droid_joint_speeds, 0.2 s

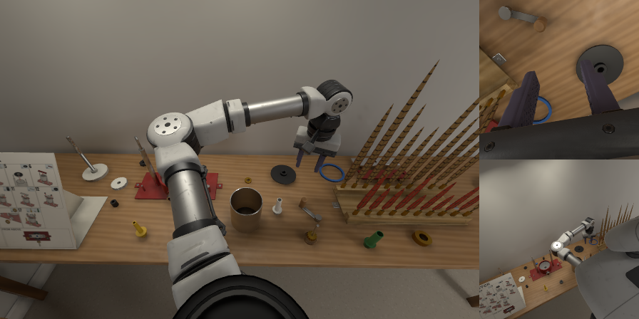R joints -29 98 81 107 80 96 123, 670 -204 179, 0 0 -100, 37 93 0, 45. Torso joints 603. Base. Camera 251 1 617, 71 1 -70, 1 -100 0

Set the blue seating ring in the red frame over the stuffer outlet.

[0.04, -0.21, 0.24, -0.53, 0.26, -0.14, 0.76, 0.59, 0.000, 0.000, 0.000, 0.00]
